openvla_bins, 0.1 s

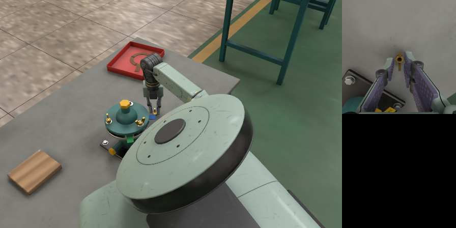R -74 -23 1383, 1 71 71, 100 -4 4, 20. Base. Camera 1004, 0 -70 -71

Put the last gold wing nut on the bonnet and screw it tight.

128 129 129 128 128 128 42 128 128 128
